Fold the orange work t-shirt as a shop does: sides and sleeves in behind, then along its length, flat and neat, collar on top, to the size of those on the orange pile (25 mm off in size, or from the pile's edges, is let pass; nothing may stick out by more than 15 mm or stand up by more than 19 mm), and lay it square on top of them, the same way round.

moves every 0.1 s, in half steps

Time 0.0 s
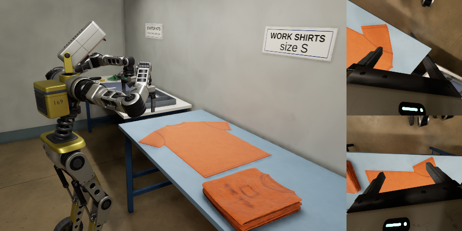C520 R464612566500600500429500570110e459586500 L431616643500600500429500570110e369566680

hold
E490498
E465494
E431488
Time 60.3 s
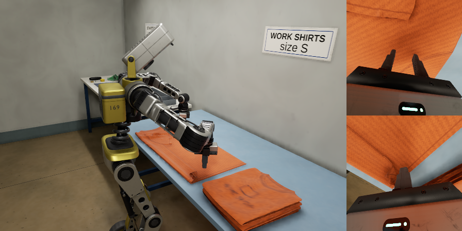C520 R540674526500600500600500496000e520603459 L518674646500600500506500600045e461596683

R450494494500506500500 L511494509502506500500
R446494493 L513494510502508500500
R442496493500504502500 L513494510500508500500
R441496490500506502500 L513494510500508500500
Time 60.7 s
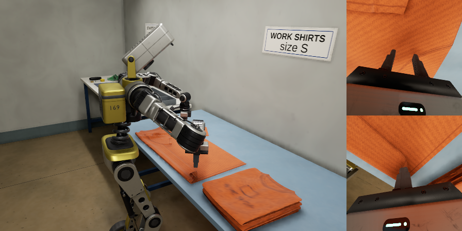C520 R529673524500600500600500492000e516601455 L521673648500600500512500599045e462596683

R445500489500506500500 L513494510500508500500
R451506490500506500500 L513494510500508500500
R461512491500506500500 L513494510500508500500
R473518492 L515494512500508500500
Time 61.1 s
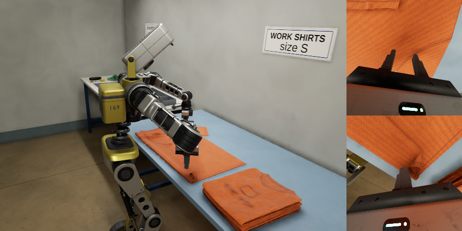C520 R518674522500600500599500487000e513601453 L524671650500600500518500598045e463595683

R487526494500504500500 L515492512500510500500
R497530496500504502500 L515492510500510500500
R502530496500504502500 L515492510500508500500
R506526497 L515494512500508500500
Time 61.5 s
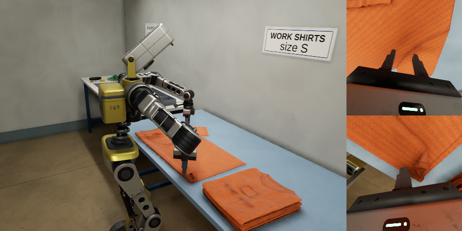C520 R516680521499600500599500485000e513602453 L527670652500600500524500597045e464595682

R514516498 L515494512500510500500
R521506497 L515492512500510500500
R527502497 L515492512500508500500
R527500495 L515492512500508500500
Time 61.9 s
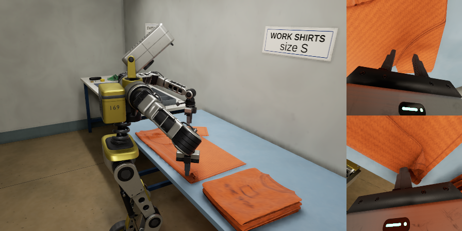C520 R520682520500600500599500484000e513603453 L530668655500600500531500595045e466594681

R525500495 L515494510500508500500
R527500495500502498500 L515494510500508498500
R527500495 L515494510502508498500
R525500495500500500500 L513494512502508500500
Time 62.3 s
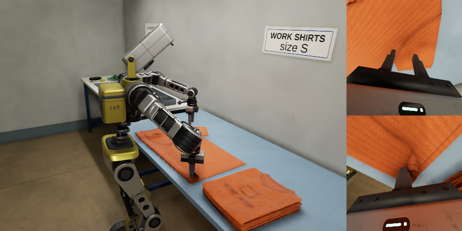C520 R526682519500600500599500483000e513602453 L533667657501600500537500593045e467594681

R525502495 L513494510500510500500
R525502495 L513492510500508500500
R525500495 L513492510500508500500
R527500495 L513494510500508500500
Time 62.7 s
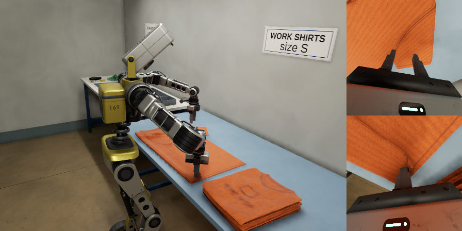C520 R532683518500600500599500484000e514602453 L536665660500600500543500590045e469594680

R527502497 L511496509500506500500e511490495
R525502497 L511494509500506500500e511490495
R525500495 L511494509500506500500
R525500495 L509496507500506500500
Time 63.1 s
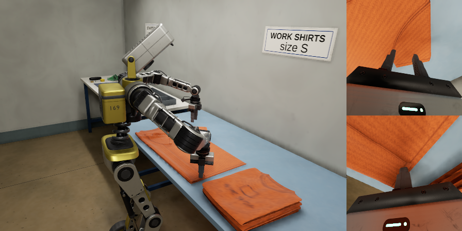C520 R537683517500600500599500484000e514602454 L539664662500600500548500588045e470592679

R525502495 L509496507500506500500
R527500495 L509496505500506500500
R527500495 L507496505
R525500497 L507496507500504498500
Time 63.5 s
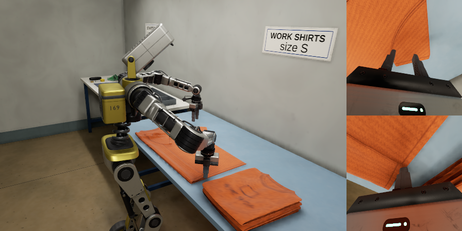C520 R543683516500600500599500484000e515602455 L540663663500600500551500586045e472592678

R524492503 L509496507500506498500
R525482511 L511498509500506500500
R524476515 L513498510500506500500
R525476513 L513498508500506500500
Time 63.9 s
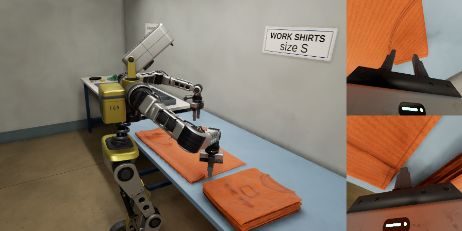C520 R548680518500600500599500484000e518603457 L543662665501600500555500584045e473592677

R523478513 L511498507500506500500
R523478513 L511498507500506500500
R513486508 L507500505
Re506490503
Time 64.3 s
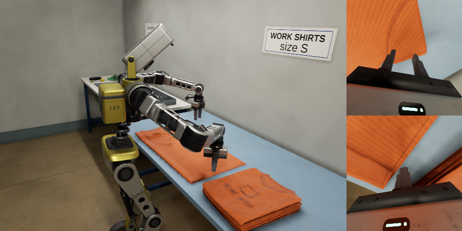C520 R553676520500600500599500484000e520603459 L545662666501600500558500581045e475593676

R500500500
hold
R502500502500500500540 L500500500
R509492509500500500540 L504498502
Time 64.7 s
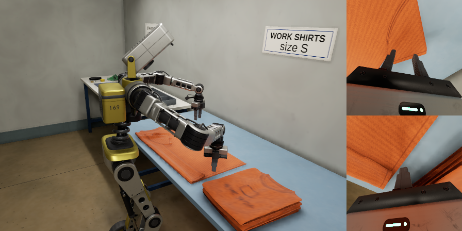C520 R553675521500600500599500484002e520602459 L545662666501600500558500581045e475593676

R518484518500500500540 L505498505502504500500
R527480526500500500511 L507500507
R533478528 L509500507500506500500
R536476531 L511498507498506500500
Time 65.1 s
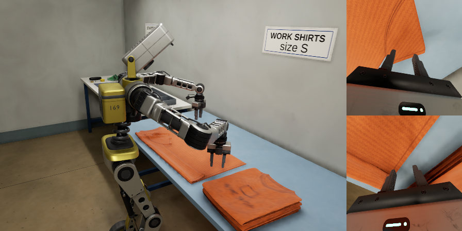C520 R558671526500600500599500484045e525603463 L547662668501600501561499580045e476593675

R540474535 L513498510500506500500
R543476540 L513498510500508502500
R547476542 L513498510500508502500
R549478543 L513498510500508500500
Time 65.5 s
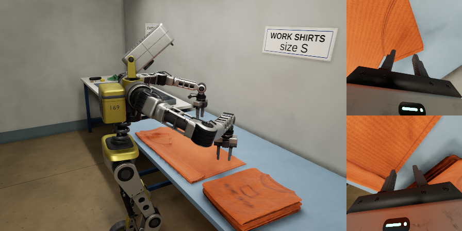C520 R568666534500600500599500484045e531604472 L550661670500600500565500576045e479593672

R551482545 L513500512502508500500
R551484545 L513500510502508500500
R553486543 L515498510500506500500
R551488543 L513498510500506500500
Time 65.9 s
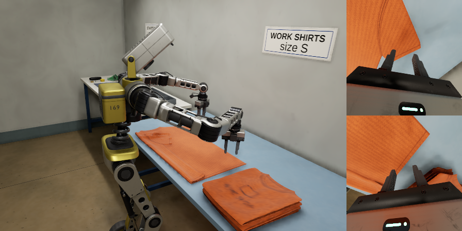C520 R579662544499600500599501484045e538604485 L552661672500600500569500573045e482594670

R549492543 L511498507500508500500
R545494538 L511498509500506500500
R542496536 L511498507500504500500
R538498531 L509498507500504500500
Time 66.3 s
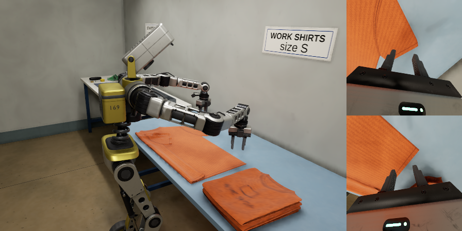C520 R589661552499600500599501484045e542604498 L555661674499600500572500569045e484594667

R531498524 L507498505500504500500
R518500514 L506500503
hold
hold
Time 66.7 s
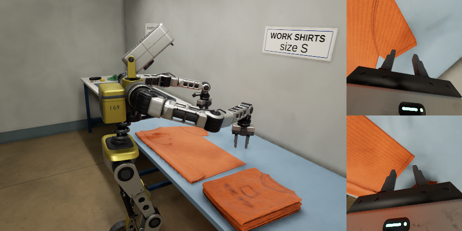C520 R593661556500600500599500484045e543603504 L556661674499600500573500568045e486594665

hold
R500504500 L500504500
R500518500e500516498 L500516500e498512502
R500534500e500536498 L500534500e498532504
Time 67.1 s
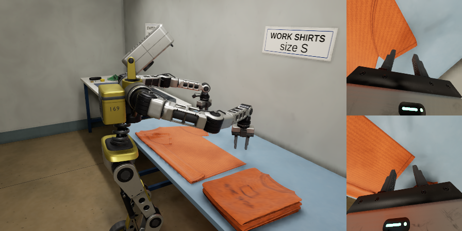C520 R593664556500600500599500484045e543604504 L556663674500600500573500568045e486595666

R500546500500502500500e500548498 L500546502e498546502
R500550500e498548500 L500552502e500550500
R500552500e498548500 L500554500e500548498
R500548500e500546500 L500548498e500544500
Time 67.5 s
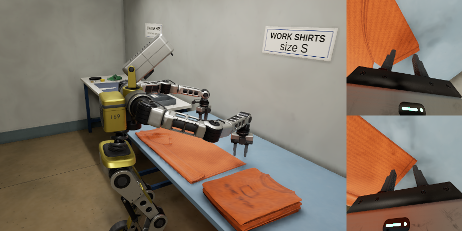C520 R593675556500600500599500483045e543615504 L556675675499600500573500568045e486606665

R500536500e500540498 L500534500e498538504
R500518500e500524498 L500516500e496522501
hold
R500498500
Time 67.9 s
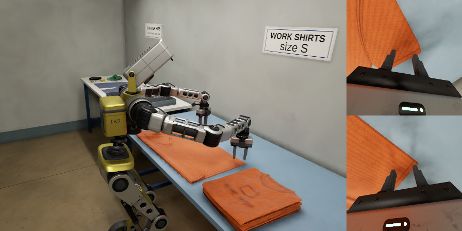C520 R593678556500600500599500483045e543621504 L556678675500600500573500568045e486611666

hold
hold
R500508500 L502508502
R500514502 L501514504500502500500
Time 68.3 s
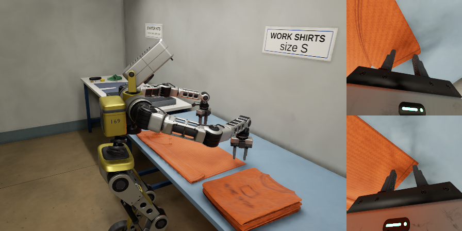C520 R593679556500600500599500483045e543621504 L556679675499600500573500568045e486611665

R500520502500498500500 L503518506
R500520502 L503520508
R500520502 L503520506500500498500
R500516502 L503516504
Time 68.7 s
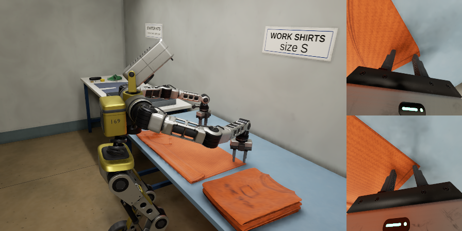C520 R593683556500600500599500484045e543622505 L557683676500600500574500567045e487614664

R500508502 L502508502
hold
hold
hold
R500504500 L500504500
